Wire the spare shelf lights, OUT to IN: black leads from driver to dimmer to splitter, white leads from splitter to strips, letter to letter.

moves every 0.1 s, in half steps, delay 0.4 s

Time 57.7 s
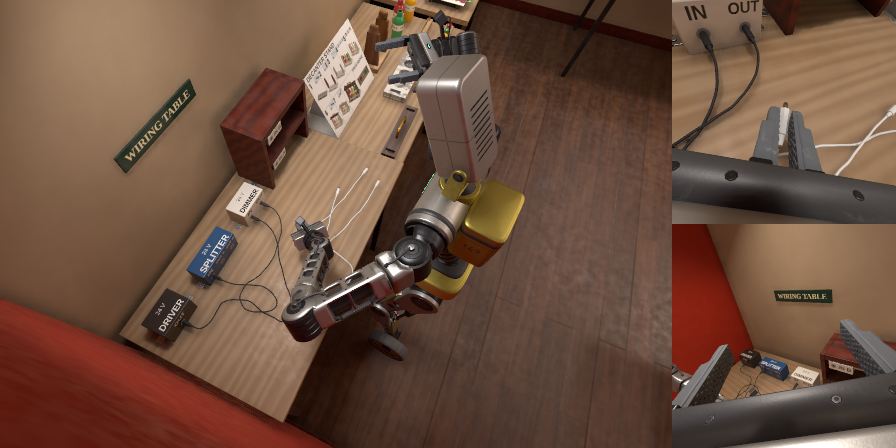C561 R530657453403507478478498597110e595708510 L468789405458558570586500552010e485719305

L400514432500468500500
L400514437500468500500
L400518443498468499500
L405522453498468499500
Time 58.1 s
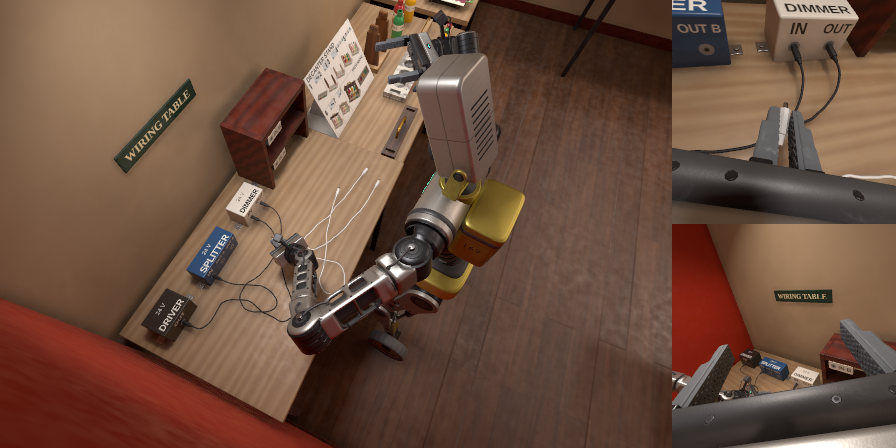C561 R530657453403507478478498597110e595708510 L447790389442558557570501571010e489717299

L421522471500476500500
L442520488500486500500
L470510499499494502500
L491504501
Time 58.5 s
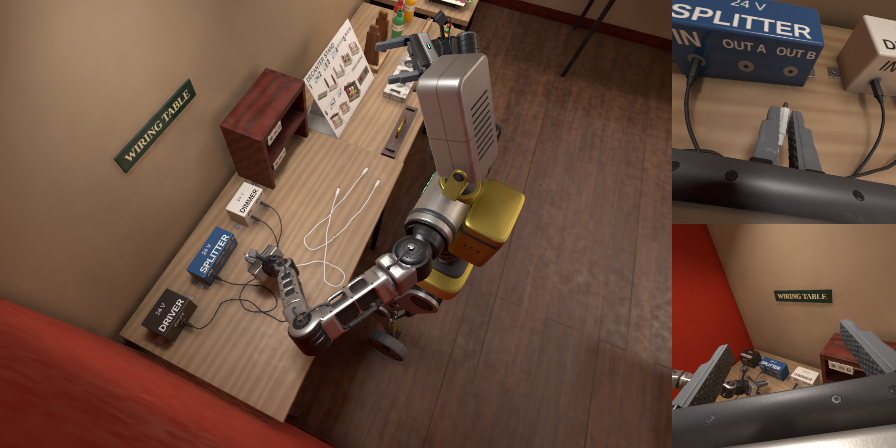C561 R530657453403507478478498597110e595708510 L426793375430558542552500586010e488718300

hold
L500500500500500500500
hold
L495500502501500498500
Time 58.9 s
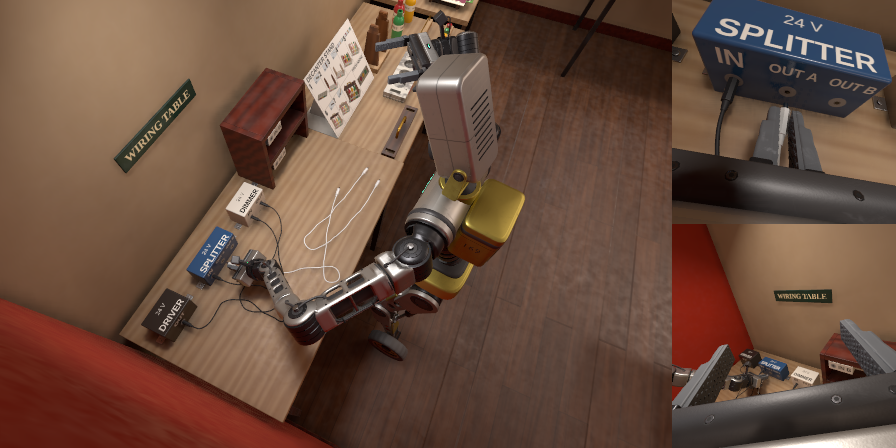C561 R530657453403507478478498598110e595708510 L413797371426558533541500591010e485720305

L490500504
L486500507
L486500507
L486496507502500501500
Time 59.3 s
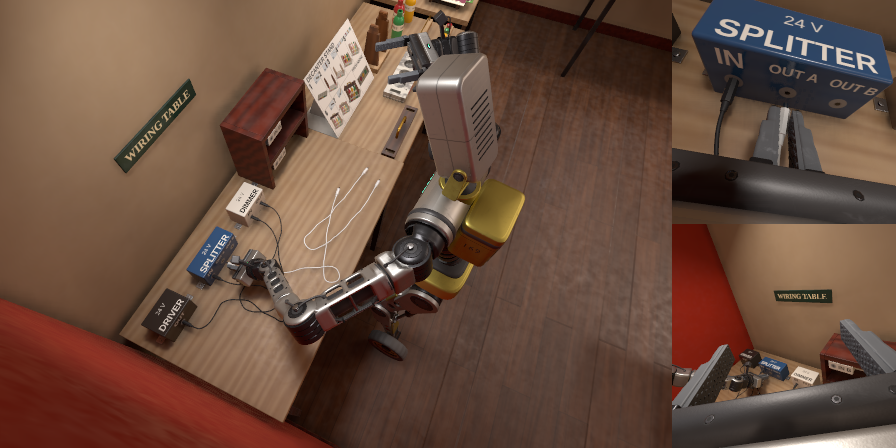C561 R530657453403507478478498597110e595708510 L413797371425558533540501591010e485720305

L484494507501500503500
L484492509
L477490510500500504500
L471486514501500507500
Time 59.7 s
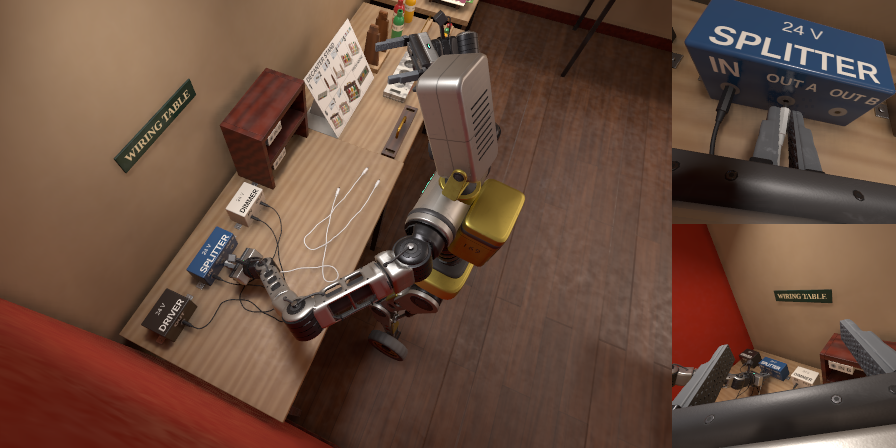C561 R530657453403507478478498597110e595708510 L410797372426558533540500591010e484721307

L469482513503500508500
L474482511
L477482510
L491490505502498505500
